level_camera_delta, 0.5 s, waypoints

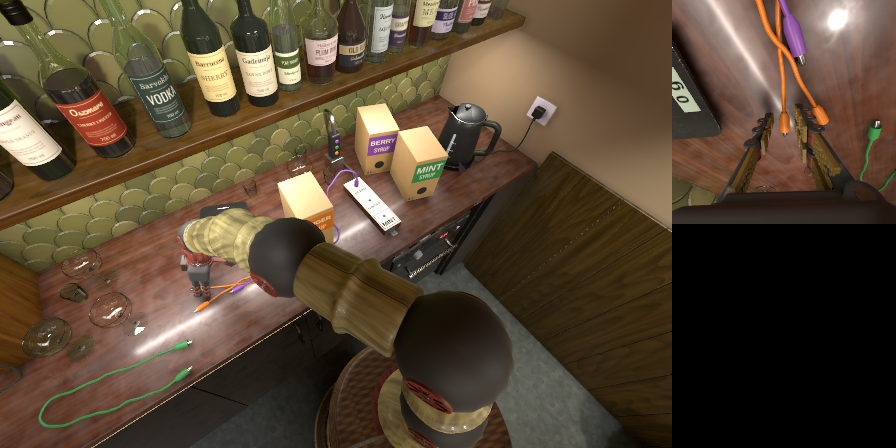R -407 896 379, -27 96 -5, 15 -1 -99, 33. Base. Camera 922, 0 83 56, 100 0 0

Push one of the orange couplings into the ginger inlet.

R500503500500500500467 B500500500
